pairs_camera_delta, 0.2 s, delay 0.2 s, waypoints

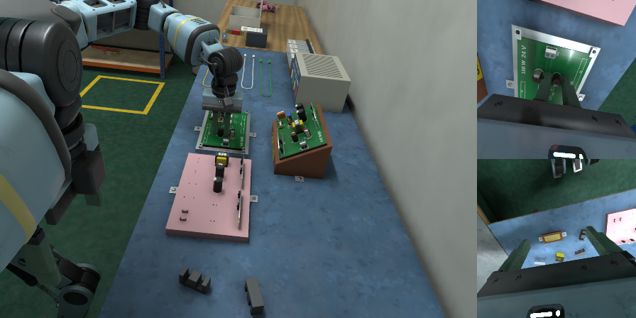R -197 87 402, -9 80 59, 5 -58 81, 110. L -53 -87 1005, -9 80 59, -99 -10 -1, 22. Base. Camera 545, 9 -80 -59

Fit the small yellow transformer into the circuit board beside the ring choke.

L: position x=+4 y=-7 z=-39 rotation rx=-0.5 ry=-0.4 rz=+0.3 | base forward=+0 left=-1 turn_left=+0.0
